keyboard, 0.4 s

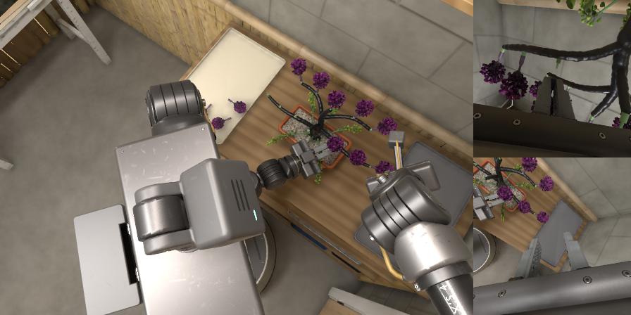R 310 690 166, 38 84 40, 86 -48 18, 36. L 257 997 323, 91 1 41, -41 -7 91, 6. Base. Camera 1983, -4 96 28, 100 4 0

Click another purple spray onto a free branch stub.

L> d11 r1 w7 i1 q2 l1 x6
